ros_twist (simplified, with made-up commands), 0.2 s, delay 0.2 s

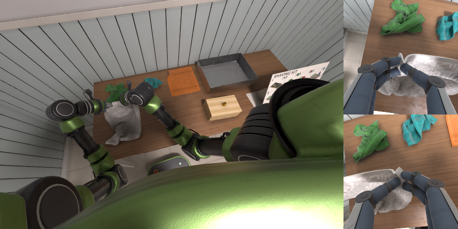R 511 76 233, 46 0 -89, -14 -99 -8, 0, tips 0 -9 142, 12 8 145, -12 8 144. L 517 234 232, 46 0 -89, 2 -100 1, 0, tips 0 7 142, 12 -8 145, -12 -8 144. Base. Camera 92 -18 835, 41 -13 -90, -31 -95 0

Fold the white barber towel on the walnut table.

right_twist: {linear: {x: 0.027, y: -0.035, z: 0.129}, angular: {x: -0.04, y: -0.30, z: 0.05}}
right_gripper: {position: 0.000}
right_thumb: {thumb_x: 0.000, thumb_y: 0.000, thumb_z: 0.000}
right_index: {index_x: 0.000, index_y: 0.000, index_z: 0.000}
right_middle: {middle_x: 0.000, middle_y: 0.000, middle_z: 0.000}
left_twist: {linear: {x: 0.020, y: -0.031, z: 0.131}, angular: {x: -0.02, y: -0.30, z: 0.05}}
left_gripper: {position: 0.000}
left_thumb: {thumb_x: 0.000, thumb_y: 0.000, thumb_z: 0.000}
left_index: {index_x: 0.000, index_y: 0.000, index_z: 0.000}
left_middle: {middle_x: 0.000, middle_y: 0.000, middle_z: 0.000}
cmd_vel: {linear: {x: 0.000, y: 0.000}, angular: {z: 0.00}}
